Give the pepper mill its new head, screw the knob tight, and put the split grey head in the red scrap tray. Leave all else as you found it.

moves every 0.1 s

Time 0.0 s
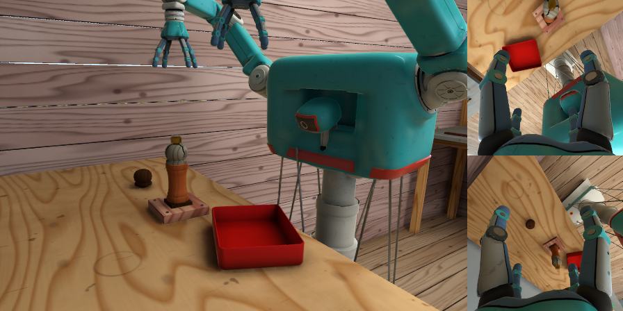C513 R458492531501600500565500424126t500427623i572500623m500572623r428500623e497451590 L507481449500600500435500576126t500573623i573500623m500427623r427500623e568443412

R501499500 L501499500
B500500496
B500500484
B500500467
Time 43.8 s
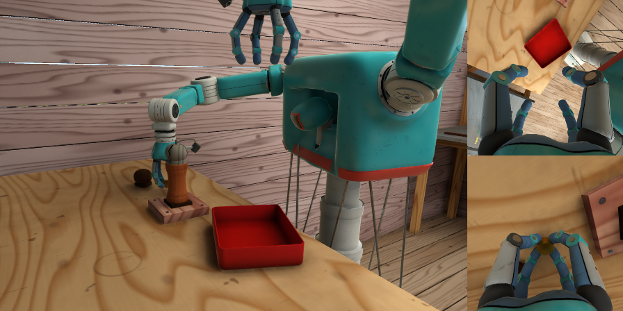C513 R456578491500600500434500425020t500483623i517500623m500517623r484500622e479513559 L518491409500600500473500596072t500543623i543500623m500457623r457500623e569454362

R501503500i485498492m498483491r514498493
Ri485498492m498483491r514498493
Ri485498492m498483491r514498493
Ri485498493m498483491r514498493
R500499500i485498493m497483491r514498493
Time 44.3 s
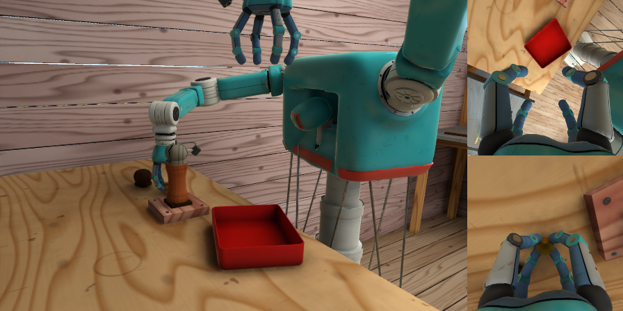C513 R456579491500600500434500425020t500483623i517500623m500517623r484500623e479513559 L518491409500600500473500596072t500543623i543500623m500457623r457500623e569454362

R500501500i485498493m497483491r515498493
R501503500i485498493m497483491r514498493
R501504501i485498493m497483491r514498493
R501504501i485498493m497484491r515498493
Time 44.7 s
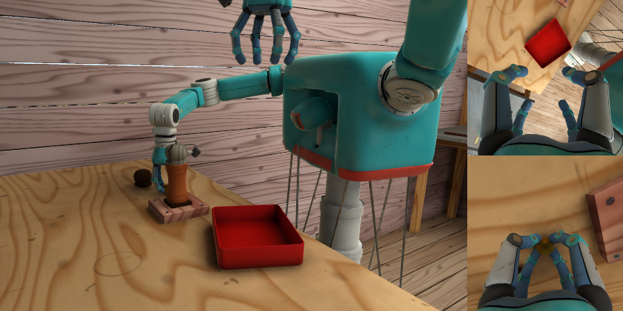C513 R456581491500600500434500425020t500483623i517500623m500517623r484500623e479514559 L518491409500600500473500596072t500543623i543500623m500457623r457500623e569454362

R501503500t499512494i485498493m497484491r515498493
R501503500i485498493m497484492r515498493
R501503500i485498493m497484492r515498493
R501498500i485498493m497484492r515498493
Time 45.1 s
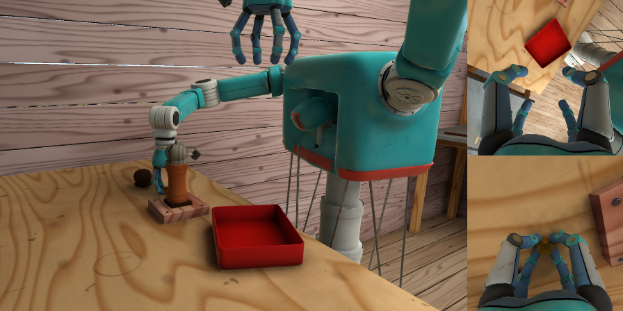C513 R456582491500600500434500425020t500484623i517500623m500517623r484500623e479515558 L518491409500600500473500596072t500543623i543500623m500457623r457500623e569454362

Ri485498493m497484492r515498493
Ri485498493m497484492r515498493
Ri485498493m497484492r515498492
Ri485498493m497484492r515498492
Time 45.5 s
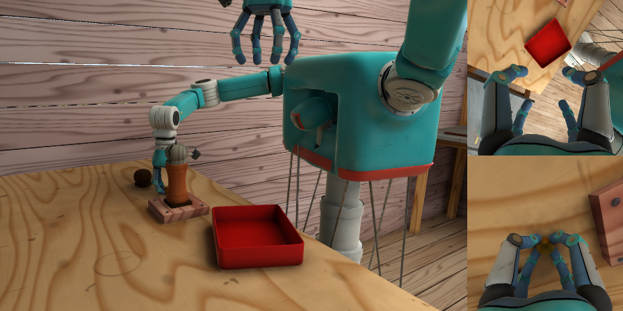C513 R456582491500600500434500425020t500484623i517500623m500517623r484500623e479515558 L518491409500600500473500596072t500543623i543500623m500457623r457500623e569454362

Ri485498493m497484492r515498492
Rt500510495i488498494m498487493r512498494 L500499501
Rt500504498i495499498m499495498r505499498 L497501504
R501499500500499500500t500499500i501500500m500501500r499500500 L493504509
Rt500498500i502500500m500502500r498500500 L485509518
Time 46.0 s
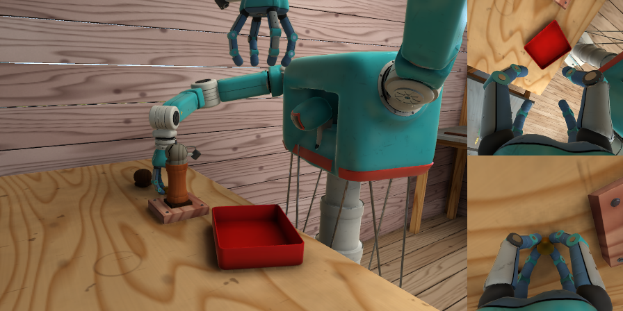C513 R456582491500600500434500424021t500483623i518500623m500518623r483500623e479515558 L516492411500600500473500596072t500543623i543500623m500457623r457500623e567454363

R500498500t500497500i503500500m500503500r497500500 L477513526
R500493501t500496500i504500500m500504500r496500500 L472516531
R501486501500501500500t500489500i511500500m500511500r489500500 L470518533
R501475500500504500500t500481500i518500500m500518500r481500500 L470518534e466501528
